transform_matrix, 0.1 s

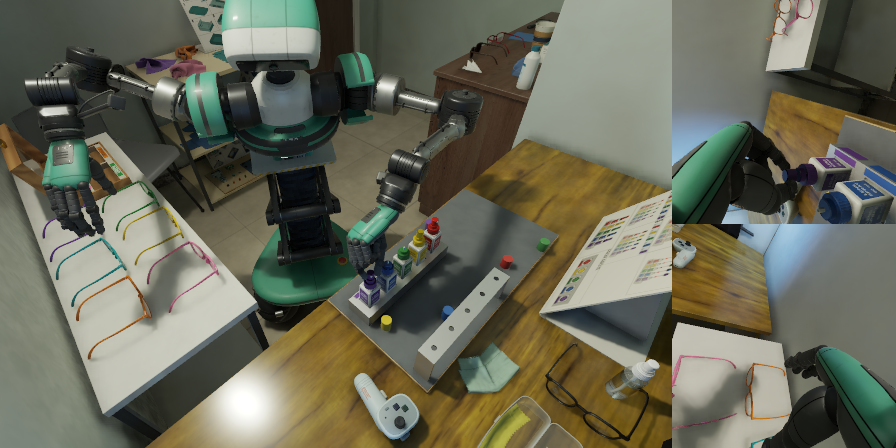R 443 -398 277, 0 0 -100, 100 0 0, 96, tips 15 -12 123, 21 106 124, 4 106 125, -13 107 122, -28 104 102. L 628 102 146, 51 3 -86, -10 99 -3, 2, tips 15 -36 124, 15 -63 125, 7 -44 69, -10 -42 61, -21 -40 55. Base. Camera 1035 -27 706, -70 11 -70, 21 98 -5
right matrix: 0.000 1.000 0.000 0.443 1.000 0.000 0.000 -0.398 0.000 0.000 -1.000 0.277; gripper: 0.096; thumb: 0.015 -0.012 0.123; index: 0.021 0.106 0.124; middle: 0.004 0.106 0.125; ring: -0.013 0.107 0.122; little: -0.028 0.104 0.102
left matrix: -0.852 -0.104 0.513 0.628 -0.104 0.994 0.029 0.102 -0.513 -0.028 -0.858 0.146; gripper: 0.002; thumb: 0.015 -0.036 0.124; index: 0.015 -0.063 0.125; middle: 0.007 -0.044 0.069; ring: -0.010 -0.042 0.061; little: -0.021 -0.040 0.055
base: 0.000 0.000 0.000

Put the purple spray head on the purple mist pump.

left matrix: -0.852 -0.104 0.513 0.629 -0.104 0.994 0.029 0.102 -0.513 -0.028 -0.858 0.143; gripper: 0.000; thumb: 0.016 -0.045 0.121; index: 0.017 -0.054 0.122; middle: 0.007 -0.044 0.066; ring: -0.011 -0.042 0.058; little: -0.021 -0.040 0.053
